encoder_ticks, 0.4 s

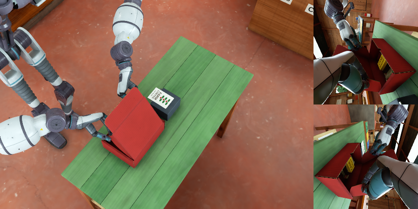R joints 62 54 -61 120 29 -33 -26, 704 -106 168, 81 -2 -58, 8 99 8, 0, tips 22 47 152, 29 63 153, 5 66 153. L joints 79 58 -81 121 18 -30 -7, 702 115 168, 81 5 -59, -11 99 -7, 0, tips 19 -47 152, 25 -64 153, 6 -66 153. Torso joints 506. Base. Camera 1234 -491 1565, -28 40 -87, 81 58 0
2752,2661,1354,3416,2376,1671,1748,0,22,47,152,29,63,153,5,66,153,2944,2705,1121,3422,2250,1706,1970,0,19,-47,152,25,-64,153,6,-66,153,506,0,0,2048

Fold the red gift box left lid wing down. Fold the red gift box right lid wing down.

2609,2646,1422,3418,2163,1749,1777,0,23,71,142,29,49,145,6,57,149,2771,2701,1217,3421,1989,1751,2034,0,28,-76,140,28,-47,145,7,-58,150,506,0,0,2048
